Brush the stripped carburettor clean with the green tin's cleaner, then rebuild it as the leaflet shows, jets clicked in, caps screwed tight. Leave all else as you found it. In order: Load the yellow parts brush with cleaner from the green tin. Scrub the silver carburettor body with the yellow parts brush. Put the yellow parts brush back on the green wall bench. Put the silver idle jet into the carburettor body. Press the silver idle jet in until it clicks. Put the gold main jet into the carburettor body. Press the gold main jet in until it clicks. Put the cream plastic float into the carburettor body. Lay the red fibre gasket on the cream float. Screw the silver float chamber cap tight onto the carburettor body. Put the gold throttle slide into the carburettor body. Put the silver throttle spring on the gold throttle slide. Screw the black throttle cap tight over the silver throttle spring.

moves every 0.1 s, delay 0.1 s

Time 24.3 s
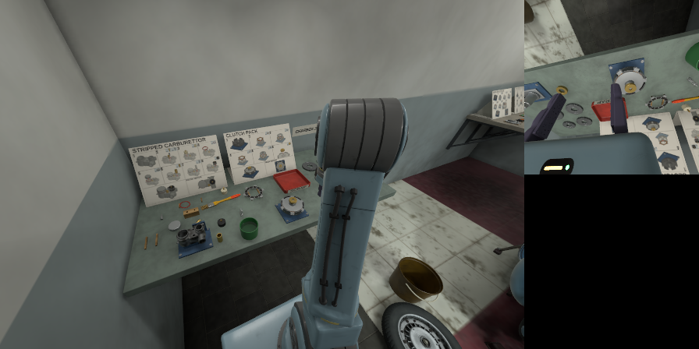C537 R558617378500600499407500462072e534525311

hold
R490499500500499500500
R474498499500496500500
R457498498500494500500
R446499498500493500500
R440500499500492500500
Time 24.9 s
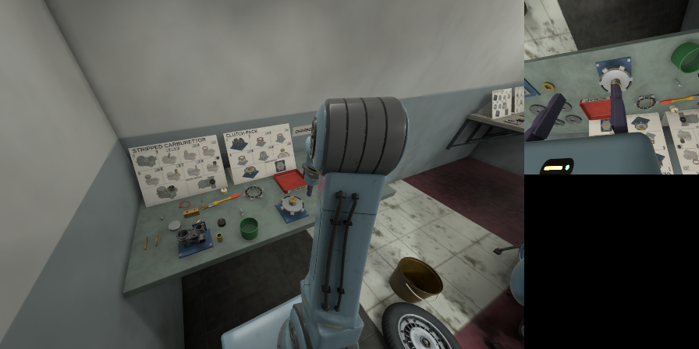C537 R545616377500600499410500456072e531524308

R438501498500491500500
R439502498500491500500
R437502498500491500500
R438502499500492500500
R438503498500492501500
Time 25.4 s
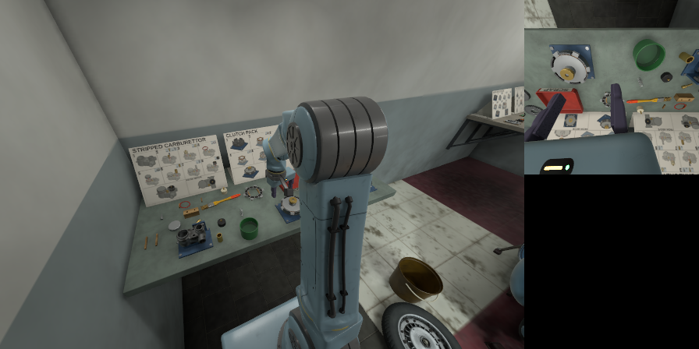C537 R511617376501600499419500442072e524524306

R437503498500491501500
R438503498500491501500
R437504498500491500500
R437505498501492500500
R440505498501492501500
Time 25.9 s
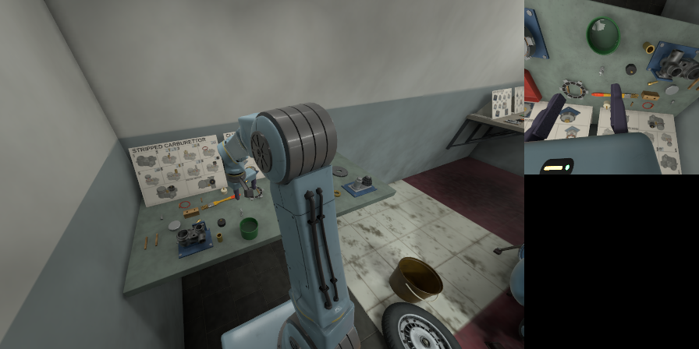C537 R477619375501600500429500429072e512528311

R439505498500492501500
R448506499500493500500
R462506499500494500500
R478504499
R492502500
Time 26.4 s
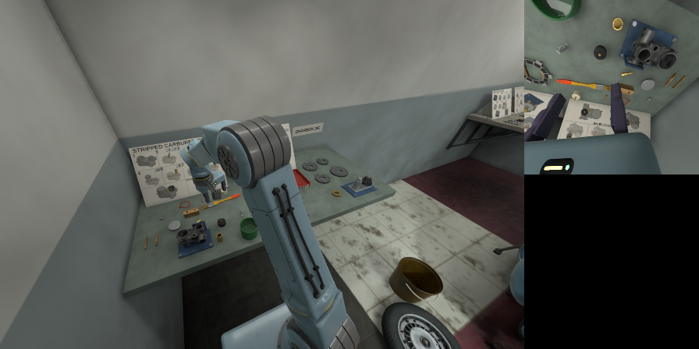C537 R449622374500600500439500421072e497535318

hold
hold
R500500500
hold
R501501508500493500500
R504503521500484500462
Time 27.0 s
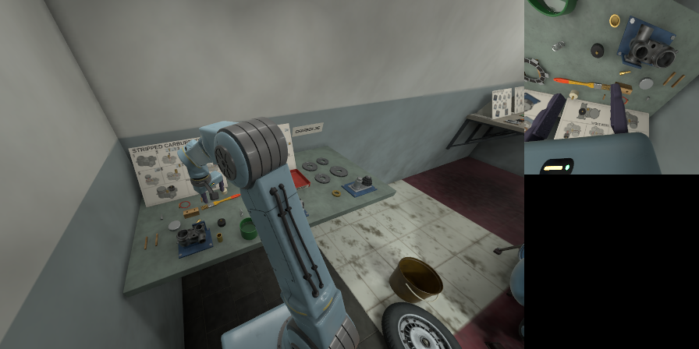C537 R449622375500600500440500420072e497536319

R506507534500474500500
R508513544500466500500
R509517548500463500500
R509519550501461500500
R509520550501461500500
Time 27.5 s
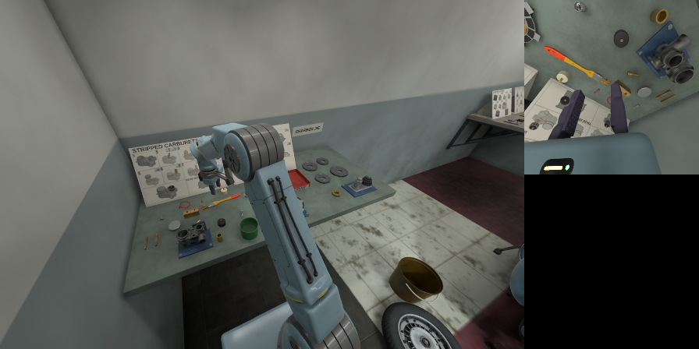C537 R453629395500600500493500400034e498547337

R509521548500463500500
R507519539500470500500
R505517528501479500500
R502510514501488500500
hold
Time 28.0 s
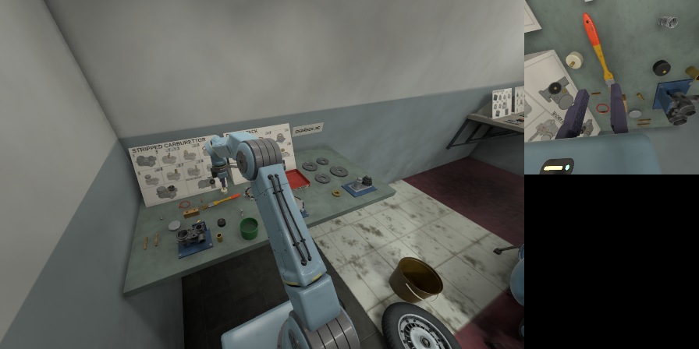C537 R456639416500600500547500412034e500560352

R501501501
hold
R500500500500500500495
R498508500
R495521499
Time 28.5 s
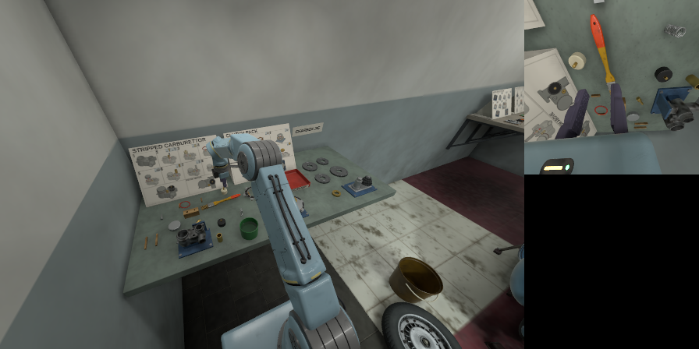C537 R456639417500600500549500413029e500561353

R492533498
R491538498500500500493
R491538499
R493533499
R495526500
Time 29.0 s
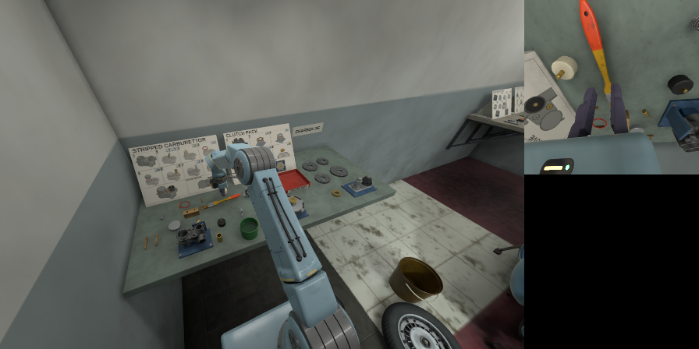C537 R452657416500600500549500413022e495570357

R497521501
R499513501
R500505500
hold
hold
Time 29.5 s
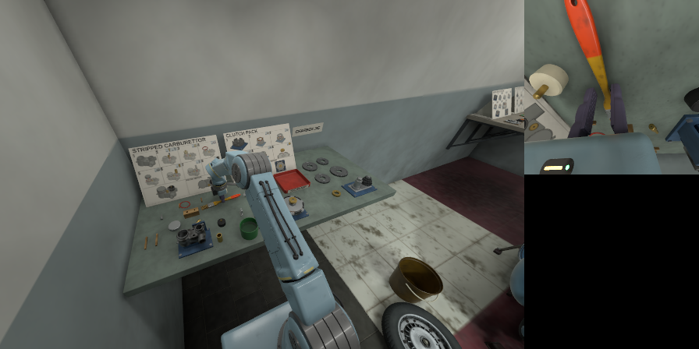C537 R451665416500600500549500413022e494573359

hold
R500501501
R499503501
R499504501
R500503500
R500503500
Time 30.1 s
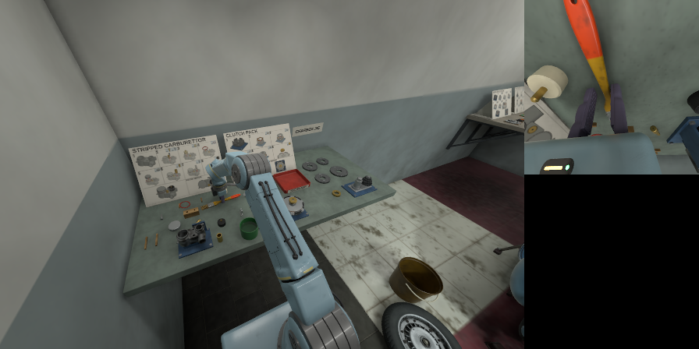C537 R451667416500600500549500413022e494574359

R500503500
R500503500
R500503500
R500503500
R500500500
hold
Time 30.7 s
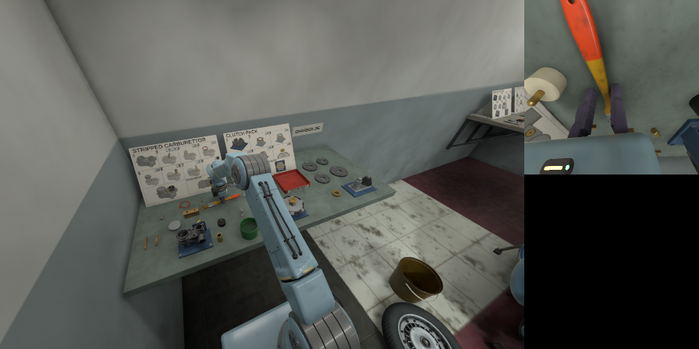C537 R451668416500600500549500413022e494575360

hold
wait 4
R500500501500500500478
hold
hold
hold
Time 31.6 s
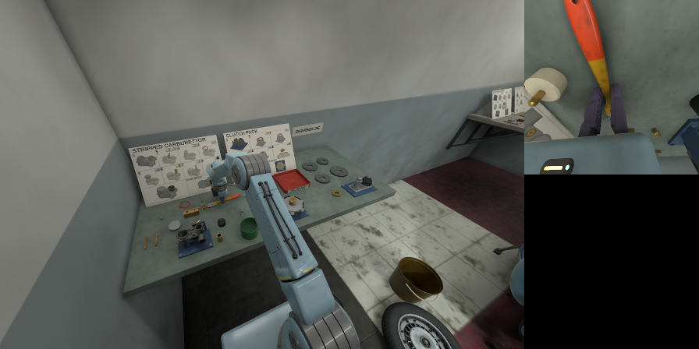C537 R451668416500600500549500413012e494575360

hold
hold
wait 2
R501486499500508500500
R503472497500518500500
R508463489501532499500
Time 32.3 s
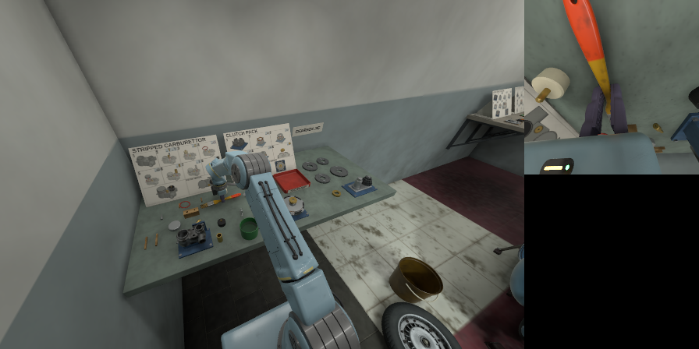C537 R451663416500600500541500409012e494574359

R514461481500544496500
R520459473499548491500
R526462467497547486500
R530466462492544481500
R531468459487541478500
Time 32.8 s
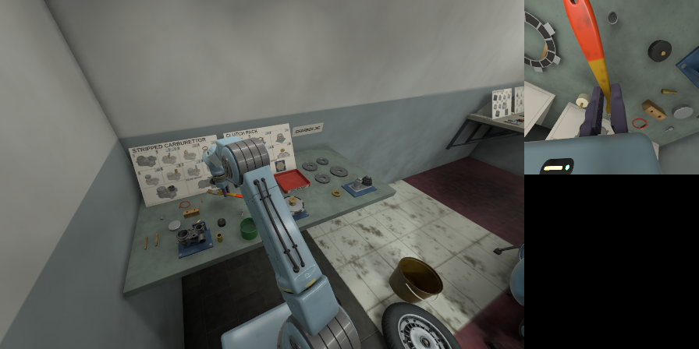C537 R464641401518598490454499411012e491554342

R528473461483535478500
R524477464480529480500
R522481467477525482500
R520482468475522483500
R519484470474520485500e513509518
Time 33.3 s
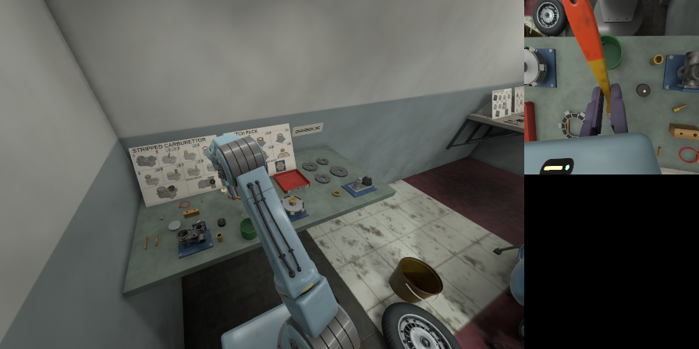C537 R477628381533575443414499449012e490555342

R515487476478517489500e522506520
R509493486485510494500e518505515
R504497492491505497500e511505510
R503498494493504498500e509504508
R504497495494503498500e509502507
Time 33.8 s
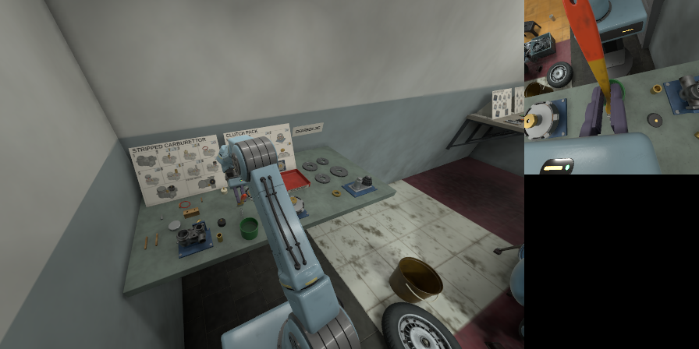C537 R482623373528553420406499467012e498557349

R503497495494503498500e510502507
R503498495494503498500e510503507
R503498495494504499500e510503507
R503498495494504499500e511502507
R503498495494503498500e513503508
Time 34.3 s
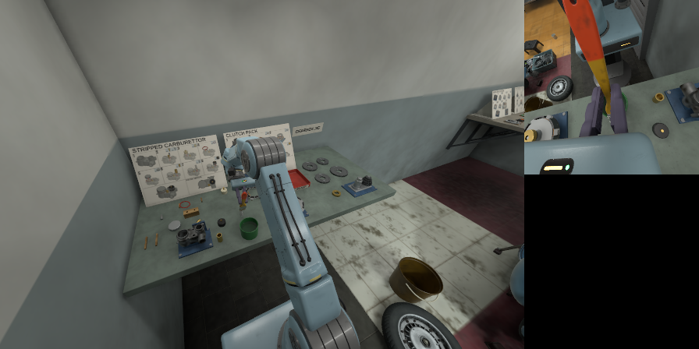C537 R483622371525544413404499472012e502558351

R503499495493503498500e521506512
R503498495494503498500e531508516
R503498495494504498500e539512519
R502498494494504498500e543517521
R504498494493504498500e544522521
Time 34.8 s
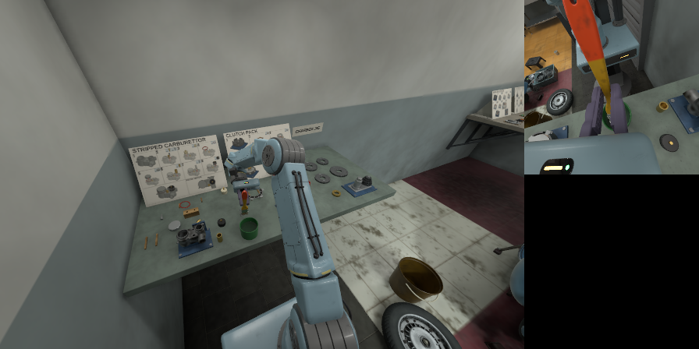C537 R485621367520531407402500479012e521564361

R506501492489506498500e537523518
R505505492488506499500e524519513
R503504496493503499500e510509506
Re502502501
hold
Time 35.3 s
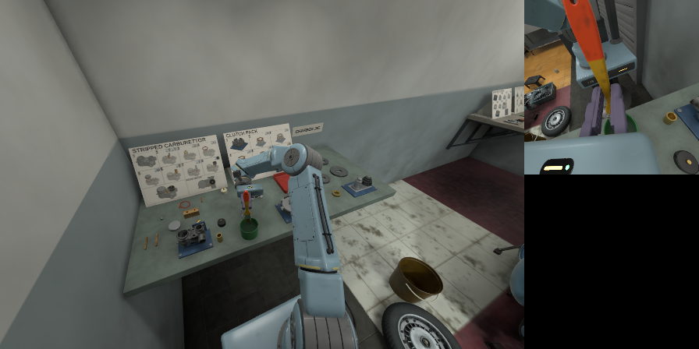C537 R487622365514518403401500486012e532571367

R500500500
R500503500
R501513499500500501500
R501522499
R500527500
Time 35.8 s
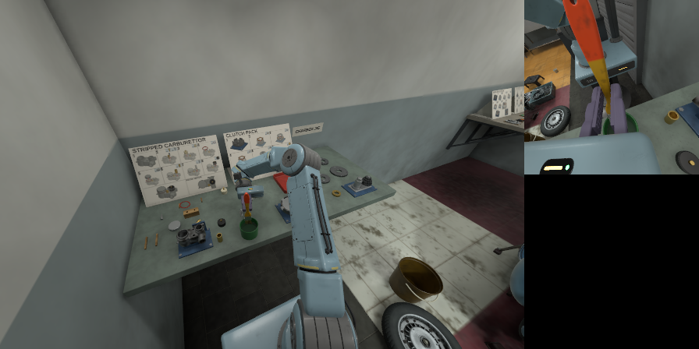C537 R487627364514517403401499486011e530573367

R500526501
R500523500
R501516500
R500508500
hold
